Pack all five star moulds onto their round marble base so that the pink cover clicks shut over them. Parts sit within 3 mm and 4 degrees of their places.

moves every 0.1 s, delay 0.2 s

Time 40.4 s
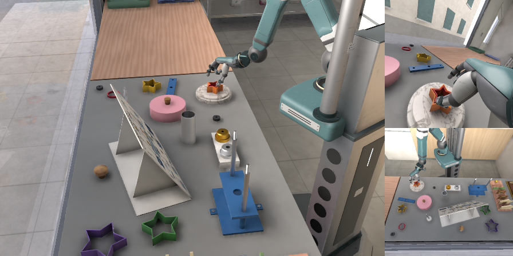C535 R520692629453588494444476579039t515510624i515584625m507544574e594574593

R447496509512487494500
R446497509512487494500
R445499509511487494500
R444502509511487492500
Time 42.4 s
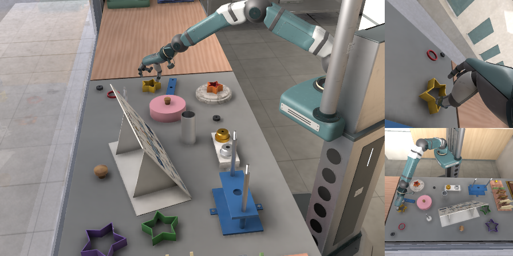C535 R452700640484597519404480521039t515509624i515584625m507544574e560611599

R500517499t500506500m500500499
R500511499t500504500m499500500
R500504500t500504500i500497500m500500499
Rt500499500i500499500m500500501
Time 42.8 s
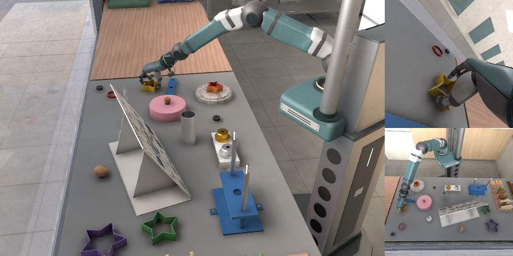C535 R452708640484597519404480521035t515512624i515581625m507544574e558615600

R500500501497503501500t500499500
R500500501494506502500
R500500502492508502500
R500500502492508503500
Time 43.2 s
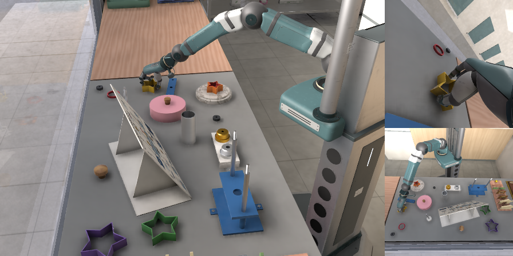C535 R452709640484597518405480523033t515514624i515580625m506544575e558616600

R500500501495505502500
hold
R500499500
Rt500505500i499495500
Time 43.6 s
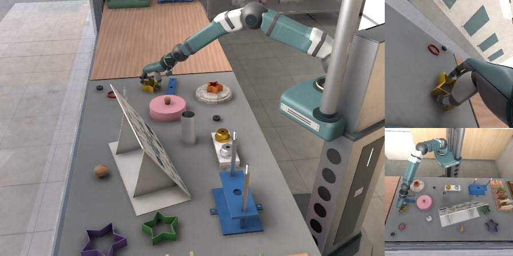C535 R452709640482598509408480535033t515513624i515580625m506544575e558616601

hold
Rt500501500i500499500
Rt500504500i501496500m500500498
Rt500505499i501495499m500500497
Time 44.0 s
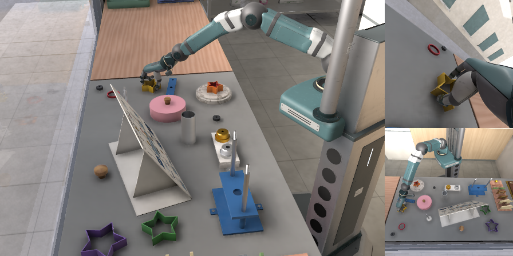C535 R452709640482598509408480535031t515515624i515578625m506544575e558616601

Rt501506499i501494499m500500497
Rt500506499i500494499m500500497
Rm500500497
Rm500500497
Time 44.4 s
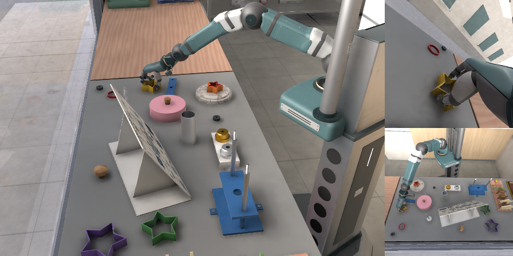C535 R452709640482598509408480535030t515515624i515577625m506544572e558616601

Rm500500497
hold
R500499500m500500497
R501492500
R503483499
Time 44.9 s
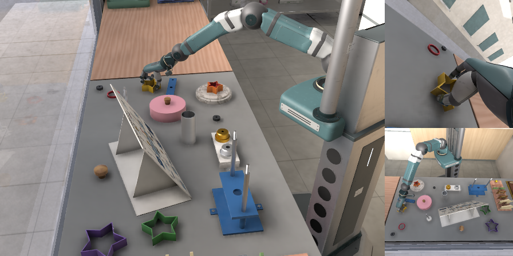C535 R452709640482598509408480535030t515515624i515577625m506544568e558616601

R513476497501500502500
R524472494501501503500
R537474491502501504500
R545480488502501505500
